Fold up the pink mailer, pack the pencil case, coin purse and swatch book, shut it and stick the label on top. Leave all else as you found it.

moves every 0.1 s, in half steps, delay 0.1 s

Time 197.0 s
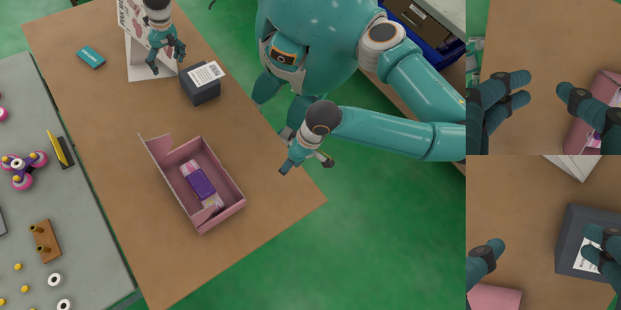C566 R456686413497600494568506573075t500453645i512545646m488545646e447604484 L550686327494600496432493427024t500521645i512480646m488480647e628627316

B493473500
B494476500
B495480500
B496483500
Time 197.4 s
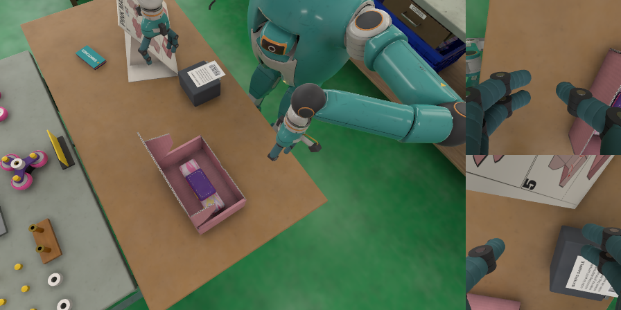C566 R450686422497600494568507573075t500453645i512545646m488545646e441604493 L544686336494600496432493427024t500521645i512480646m488480647e622627325

B497486500
B497490500
B498494500
hold
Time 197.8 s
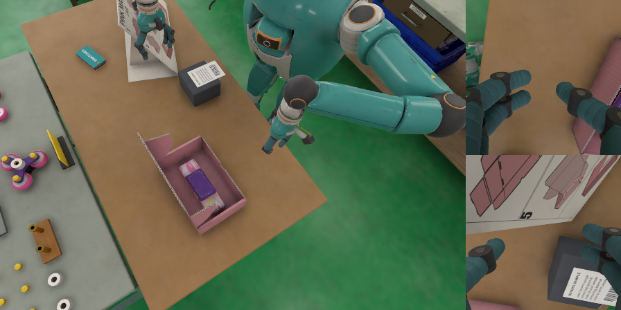C566 R448686425497600494568507573075t500453645i512545646m488545646e438604498 L542686339494600496432493427024t500521645i512480646m488480647e620627329

hold
hold
hold
hold
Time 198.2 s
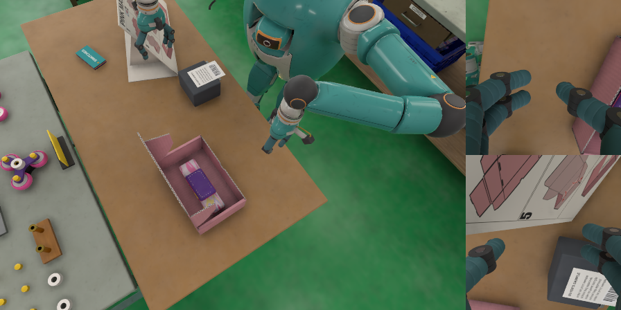C566 R449686425497600494568506573075t500453645i512545646m488545646e438604497 L542686339494600496432493427024t500521645i512480646m488480647e620627329

R500454500
R500408500
R502390499
R500392500502498499500e518472511
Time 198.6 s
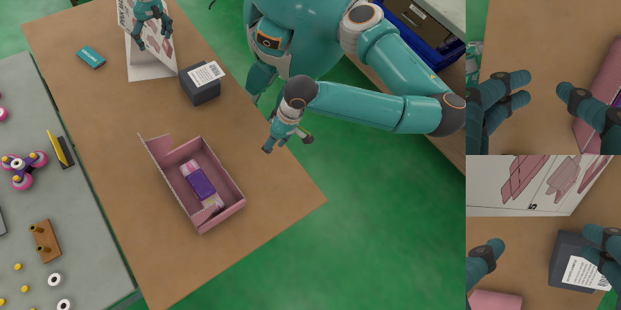C566 R449668425497600494568507573075t500453645i512545646m488545646e440601501 L542686339494600496432493427024t500521645i512480646m488480647e620627329

R489394501e517472509
R478398506
R453416515502498499500
R427438525
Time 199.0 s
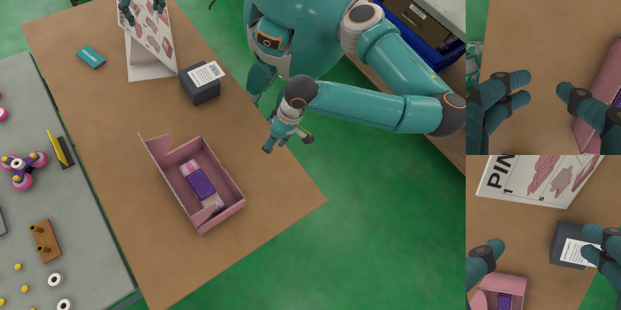C566 R443649427497600495567506574075t500453645i512545646m488545646e443597504 L542686339494600496432493427024t500521645i512480646m488480647e620627329

R409464531
R400486534
R397498533503498501500
R397500533e497506499
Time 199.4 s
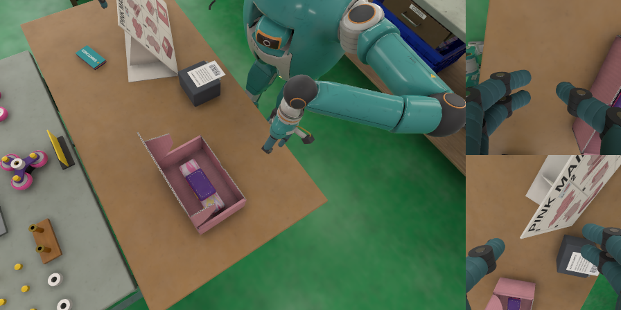C566 R423644434498600495566505575075t500453645i512545646m488545646e442601507 L542686339494600496432493427024t500521645i512480646m488480647e620627329

R397500533
R397498533501500502500
R397500533
R397502533501498502500
